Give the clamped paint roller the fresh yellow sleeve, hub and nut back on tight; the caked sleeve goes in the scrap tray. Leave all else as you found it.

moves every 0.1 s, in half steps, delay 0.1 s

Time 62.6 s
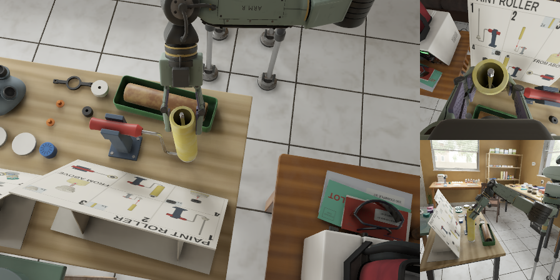C571 R486700324500575434400500500052e573671382

R500510500
hold
R500502500
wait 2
R500500500500500500517
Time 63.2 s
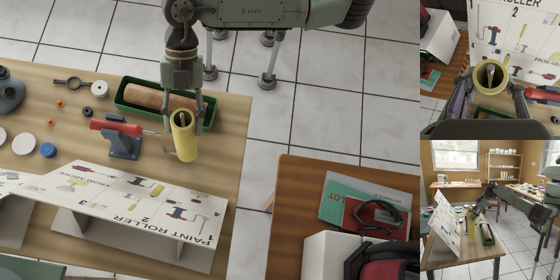C571 R487702324500575434400500500052e574671382

hold
hold
hold
hold
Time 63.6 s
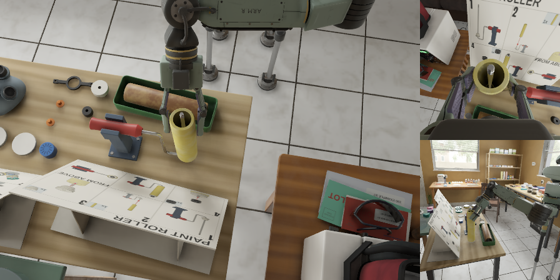C571 R487702324500575434400500500067e574671382

hold
R499496506
R500488516
R501472535
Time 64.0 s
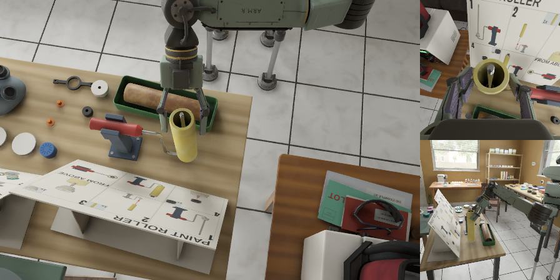C571 R486701325500575434400500500070e574671382

R501454558
R497446577503498502500
R489448584507492504500
R472468581513484505494e458470489
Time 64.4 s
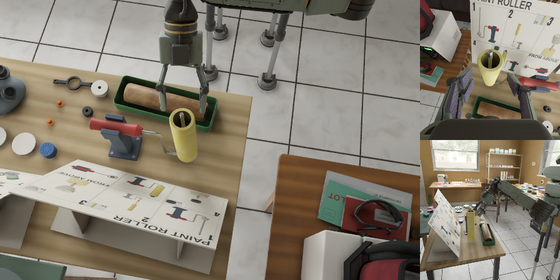C571 R486691338499576435400498499069e574664384

R451490578518476506500e435458485
R432514570521472508500e420452486
R422530564524470511500e409468482
R419542553524472511500
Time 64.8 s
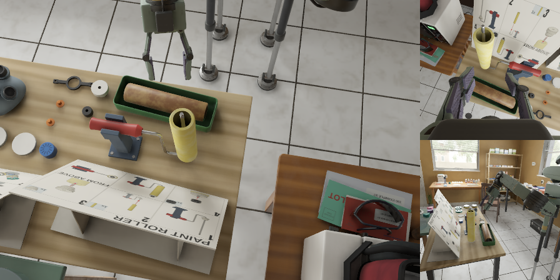C571 R473692355506585447403493478064e558656381

R416548546524472511500
R414552541524472511500
R416554537524472511500
R417560533522472510500
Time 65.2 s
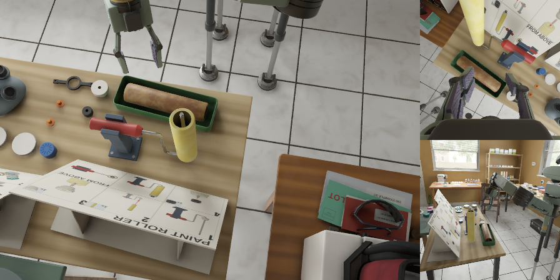C571 R457701363508592462409492460063e538659376

R419562529522472510500
R418566527521472512500e431532492
R422568524523472513500e439524497
R425570519523472513500
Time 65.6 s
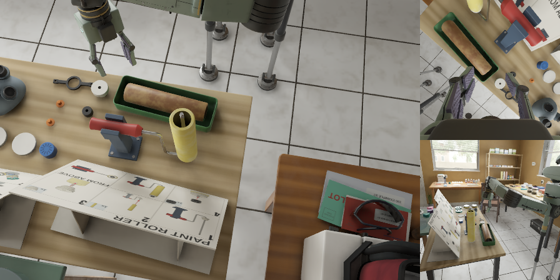C571 R440714369508597478420493440064e523665374

R429576515523472513500
R441582510519476511500
R456588509517478510500
R472582505513484510500
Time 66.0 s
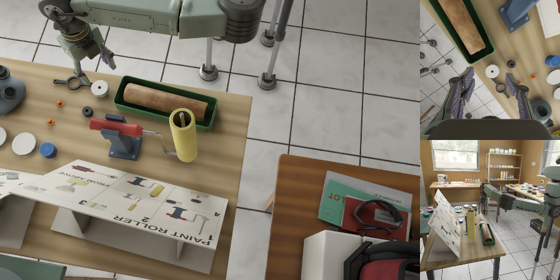C571 R425733372503600497435500424064e513677373

R488572500506492506500
R498556499502496504500
R500534500
R501516498
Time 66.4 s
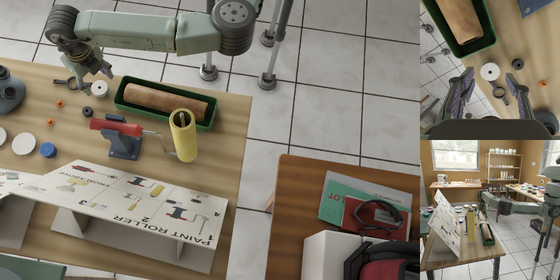C571 R423745372500600500439500421064e513684372

R500506500
hold
hold
hold
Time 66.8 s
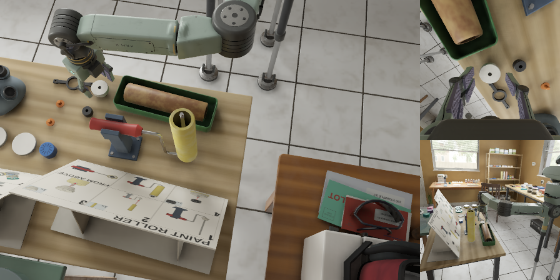C571 R423746373500600500439500421064e513684372

R500504500500500500496
R500510500
R499516502
R499520502
R499516502
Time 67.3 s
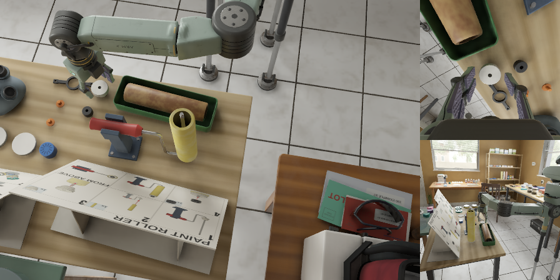C571 R423749373500600500439500421059e513686372

R500510500
hold
hold
R500500500500500500474
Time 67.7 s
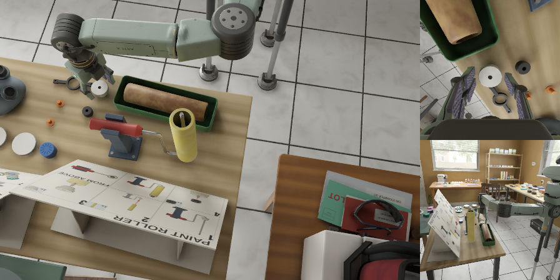C571 R423750373500600500439500421060e513686372

hold
hold
hold
hold
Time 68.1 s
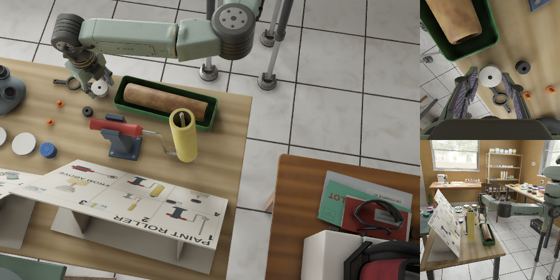C571 R423750373500600500439500421046e513686372

hold
hold
hold
hold
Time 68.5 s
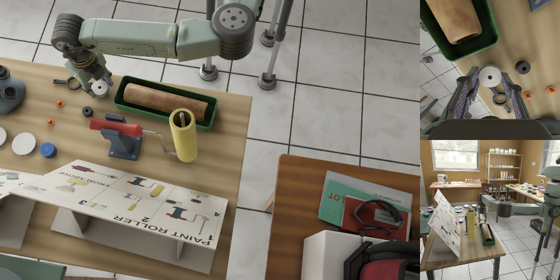C571 R423750373500600500439500421045e513686372

hold
R500490500
R500474500
R501446498
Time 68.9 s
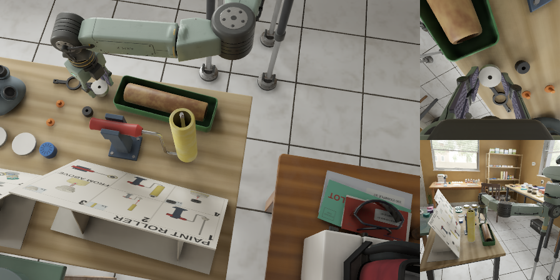C571 R423748373500600500439500421045e513685372

R503422495500498500500
R512408486500492500500
R526410476500484500500
R543416458501476498500
